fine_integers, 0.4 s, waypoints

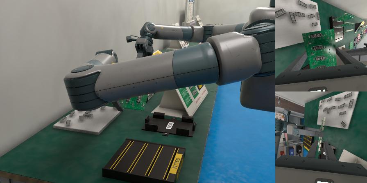R 603 -128 191, -11 70 -71, 12 -70 -70, 30. L 621 -45 118, 10 -67 -74, 12 -73 67, 121. Base. Camera 26 980 516, 44 -85 -30, -89 -46 1
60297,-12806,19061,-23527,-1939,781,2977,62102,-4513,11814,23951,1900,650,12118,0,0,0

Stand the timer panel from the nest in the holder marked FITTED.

60250,-11968,18160,-23522,-1927,717,2977,63278,-4390,11444,23485,1948,768,9979,-12,1,3
